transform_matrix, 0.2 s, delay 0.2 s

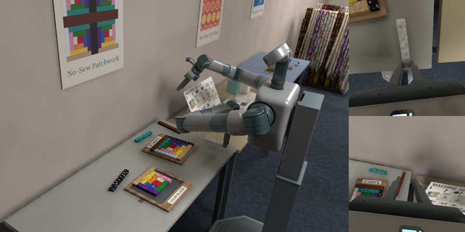R 695 -240 313, 57 0 -82, -1 -100 0, 45. L 300 -152 57, 0 0 -100, 2 -100 0, 26. Base. Camera -167 1520 1106, 40 -79 -46, -87 -48 7
right matrix: 0.822 -0.006 0.570 0.695 -0.006 -1.000 -0.002 -0.240 0.570 -0.002 -0.822 0.313; gripper: 0.045
left matrix: 1.000 0.019 0.003 0.300 0.019 -1.000 -0.003 -0.152 0.003 0.003 -1.000 0.057; gripper: 0.026
base: 0.000 0.000 0.000

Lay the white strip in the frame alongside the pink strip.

right matrix: 0.822 -0.006 0.570 0.695 -0.005 -1.000 -0.004 -0.239 0.570 0.001 -0.822 0.313
left matrix: 1.000 0.003 -0.003 0.330 0.003 -1.000 0.000 -0.043 -0.003 0.000 -1.000 0.082; gripper: 0.021
